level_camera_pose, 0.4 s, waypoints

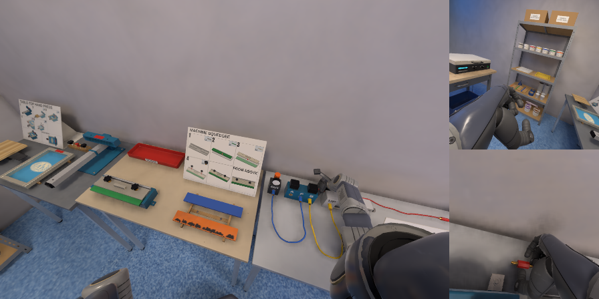R 504 752 509, -21 98 4, 57 9 82, 14, tips 17 26 107, 18 67 108, 6 43 75, -10 40 66, -21 39 60. L -634 410 -33, -49 56 66, 87 25 43, 15, tips 17 -26 106, 17 -68 107, 6 -44 74, -10 -40 66, -21 -39 59. Base. Camera 752, 0 67 75, 100 0 0
R626688377479598504557509582014t500500500i500500500m500500500r500500500l500500500 L342603242451556566587525543015t500500500i500500500m500500500r500500500l500500500 B500500500

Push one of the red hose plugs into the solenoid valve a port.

R626689377479598504557509582015t501500499m500500499r500500499 L341603242451557566587524543015i500501500m500500499l499500500
